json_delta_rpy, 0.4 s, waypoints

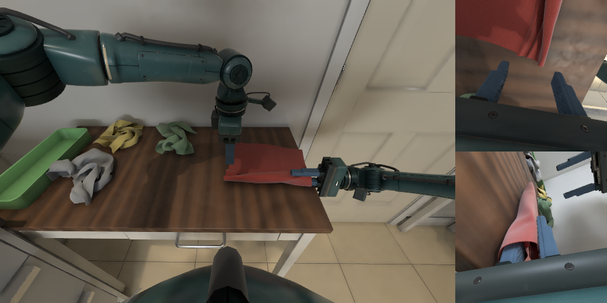R 450 -193 880, 9 99 -6, 16 4 99, 18. L 472 -9 960, 1 0 -100, -100 8 -1, 60. Base. Head 0 42. Camera 113 0 1279, 74 0 -67, 0 -100 0

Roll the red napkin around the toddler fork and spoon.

{"right": {"position": {"x": 1.2, "y": 0.3, "z": 0.0}, "rotation": {"roll": 1.6, "pitch": 17.0, "yaw": -0.7}, "grip": 0.11}, "left": {"position": {"x": 0.0, "y": 0.0, "z": 0.1}}, "base": {"forward": 0.1, "left": 0.2, "turn_left": 0.0}}
